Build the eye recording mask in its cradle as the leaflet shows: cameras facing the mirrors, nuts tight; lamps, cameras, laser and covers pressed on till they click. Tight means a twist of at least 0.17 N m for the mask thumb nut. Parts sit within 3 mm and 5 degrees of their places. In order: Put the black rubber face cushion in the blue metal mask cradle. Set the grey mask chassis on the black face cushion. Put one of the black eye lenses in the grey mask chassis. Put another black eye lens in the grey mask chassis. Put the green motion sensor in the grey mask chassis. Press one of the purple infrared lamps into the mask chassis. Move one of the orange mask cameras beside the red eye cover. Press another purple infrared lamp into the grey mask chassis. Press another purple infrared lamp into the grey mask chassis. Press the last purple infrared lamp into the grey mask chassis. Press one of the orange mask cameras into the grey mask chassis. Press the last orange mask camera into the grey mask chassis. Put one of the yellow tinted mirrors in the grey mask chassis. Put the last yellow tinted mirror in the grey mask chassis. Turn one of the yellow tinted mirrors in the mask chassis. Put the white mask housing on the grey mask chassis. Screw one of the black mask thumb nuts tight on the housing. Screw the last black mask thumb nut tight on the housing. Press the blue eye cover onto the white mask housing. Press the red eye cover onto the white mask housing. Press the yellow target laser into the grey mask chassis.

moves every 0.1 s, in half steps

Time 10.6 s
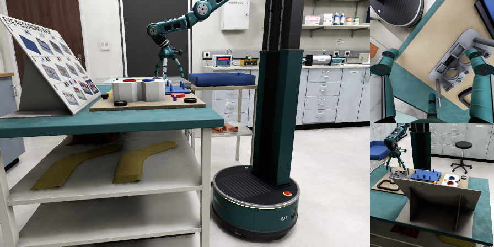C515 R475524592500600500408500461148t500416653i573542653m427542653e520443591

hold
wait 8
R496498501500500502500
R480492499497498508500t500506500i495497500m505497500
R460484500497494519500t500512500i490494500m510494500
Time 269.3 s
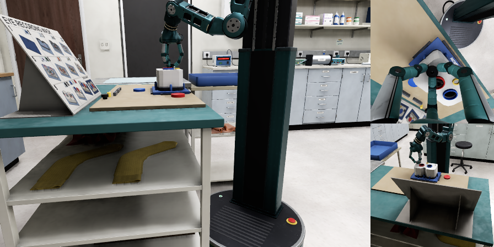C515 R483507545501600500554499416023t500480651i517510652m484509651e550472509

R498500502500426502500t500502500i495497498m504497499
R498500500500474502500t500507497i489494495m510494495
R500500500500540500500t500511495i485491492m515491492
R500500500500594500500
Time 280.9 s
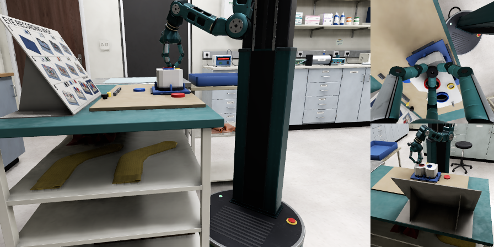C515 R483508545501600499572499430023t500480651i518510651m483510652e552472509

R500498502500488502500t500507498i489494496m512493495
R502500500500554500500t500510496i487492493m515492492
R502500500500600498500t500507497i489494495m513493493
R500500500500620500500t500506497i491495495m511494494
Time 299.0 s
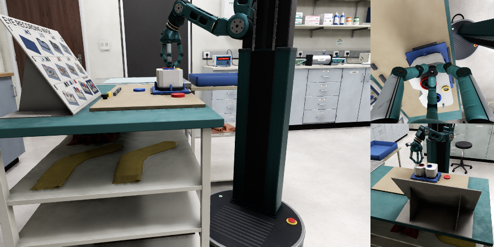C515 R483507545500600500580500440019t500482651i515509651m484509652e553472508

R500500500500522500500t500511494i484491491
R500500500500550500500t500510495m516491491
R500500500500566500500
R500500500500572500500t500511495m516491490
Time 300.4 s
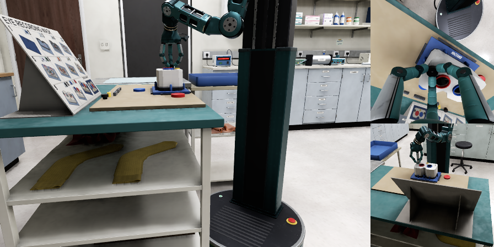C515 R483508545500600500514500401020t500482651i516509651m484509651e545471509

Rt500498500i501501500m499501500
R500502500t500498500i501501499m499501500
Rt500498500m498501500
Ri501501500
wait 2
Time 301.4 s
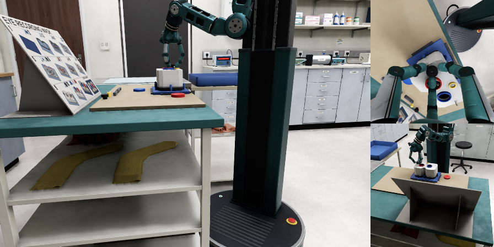C515 R483508545501600499566499425030t500477652i520512652m480512652e551472509

R500498502500434502500t500503501i497499501m503498501
R498498502500474502500i496498500
Rt500501500i499499500m501499500
R500500500t500506498i492495496m509495496
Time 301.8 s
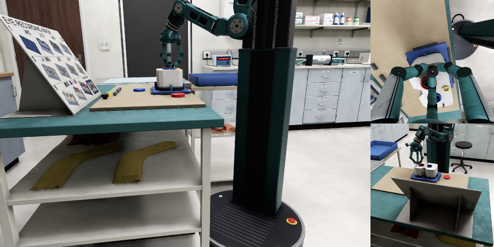C515 R483507545500600500580500440024t500480652i518510653m482510653e553472509

Rt500513494i483490491m517490491
Rt500518491i476486486m523487486
Rt500513493i482489489m518490489
R500500500500504500500t500512494i483490490m517490490
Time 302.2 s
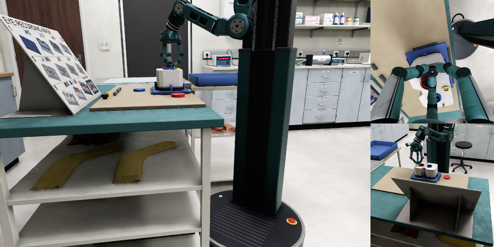C515 R483508545500600500580500440019t500483651i515509651m484509652e553472508

R500500500500528500500t500513494i482490490m518489489
R500500500500556500500i482489489
R500500500500570500500
R500500500500572500500
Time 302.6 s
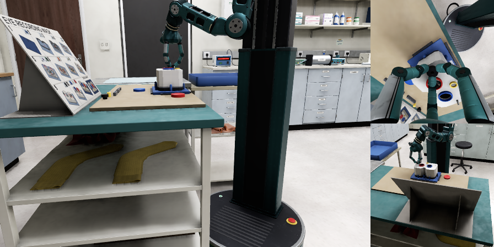C515 R483508545500600499551500414019t500483651i515509651m485509652e551472509

R500502500500572498500t500512494i483490490
R500502500500568498500
R498500500500544500500m517490490
R498500500500518500500
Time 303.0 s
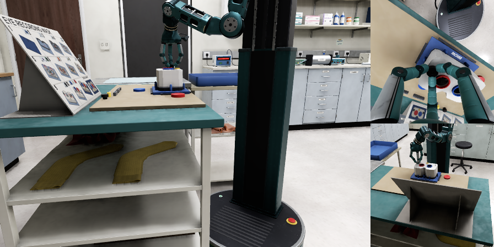C515 R483508545500600499515500401019t500483651i515509651m485509652e546471509

hold
hold
Rt500506497i491495495m509495495
Rt500501500i499500500m501500500
Rt500499500i501500500m499500500
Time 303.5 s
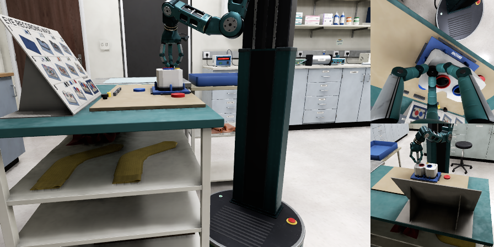C515 R483508545500600499515499401020t500482651i516509652m484509652e545471509

R500502500t500498500i501501500m499501500
Rt500498500i501501500m498501500
Rt500497500i501501500m498501500
Ri502501500m498501500
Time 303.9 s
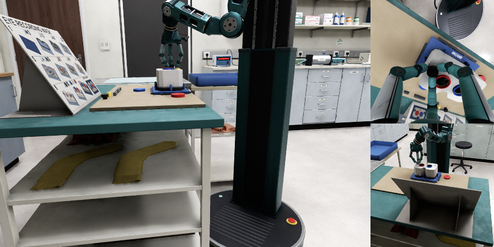C515 R483508545500600499514499401026t500479652i519511652m481511652e545471509

hold
Rt500499500m498501500
Rt500498500i502501500m498501500
hold
Rt500498501
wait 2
R495478495500498500500m499500500
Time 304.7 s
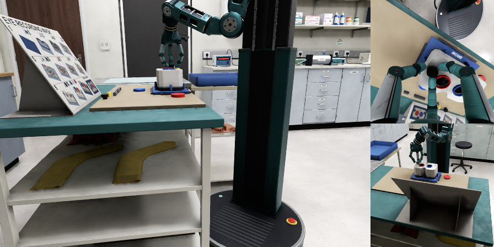C515 R483508545500600499514499401032t500476652i521512652m479512652e545471509

R490458485500492500500t500498500i502501500m498501500
R473460466500484500500
R457476444500474500500t500498500
R438490422500466500500
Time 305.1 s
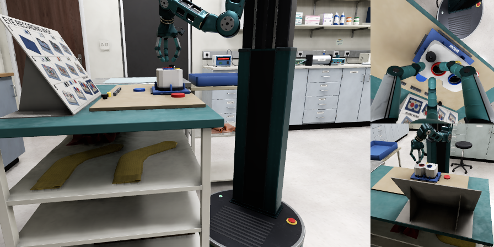C515 R478501539500600500525500403036t500474652i523513652m478513652e541470509

R426496406500460500500
R419498399500456500500
R418500397500456500500
R418500397498456500500m499500500
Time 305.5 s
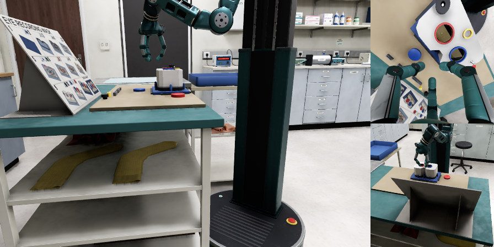C515 R462500519501600501553500415036t500473653i523513652m477513652e532467504

R418500397498456502500
R418500397498454502500
R418502397498454502500
R419508399498454500500
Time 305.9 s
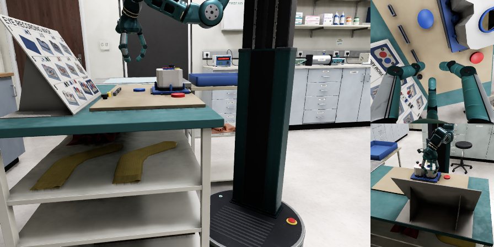C515 R444501497501600500578500437037t500473652i523513652m477513652e520461496

R421518402498456500500
R429538411498458502500
R441554426498460502500
R458554447498468502500
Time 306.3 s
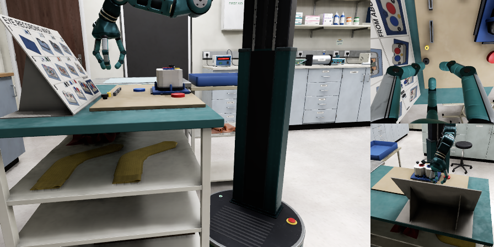C515 R430508478502600501593499464037t500473652i523513652m477513652e509452489

R473540468498480502500
R488522484499490504500
hold
hold
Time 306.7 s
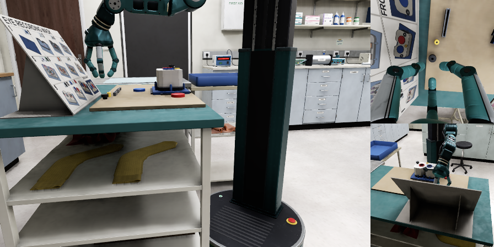C515 R426513474500600500596500473037t500473652i523513652m477513652e506449487

hold
hold
hold
R498500502
R498500502
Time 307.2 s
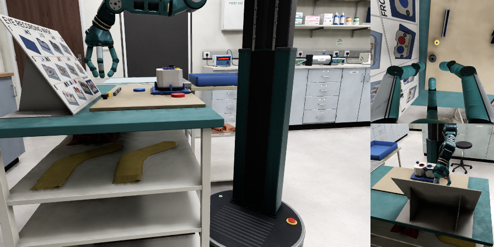C515 R426513474500600500596500473037t500473652i523513652m477513652e506449487

hold
hold
R500506500
R500518500e498516500
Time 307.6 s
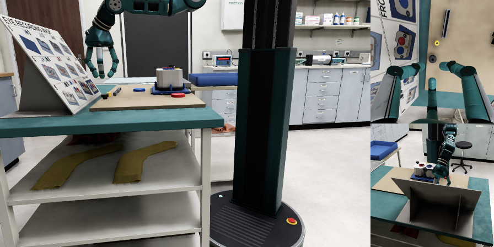C515 R426514474500600500596500473037t500473652i523513652m477513652e506449487

R500534500e498532500
R500542500e498542500
R500540500e498542500
R500528500e500534500
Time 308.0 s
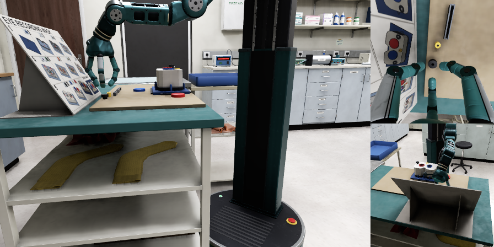C515 R426523474500600500596500473037t500473652i523513652m477513652e506456487

Re500518500
hold
hold
hold
hold
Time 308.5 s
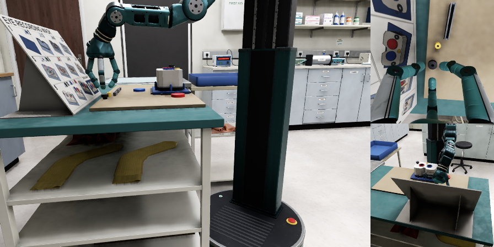C515 R426523474500600500596500473037t500473652i523513652m477513652e506458487

R502524498500500498500
R504544497
R502544498
R500530498
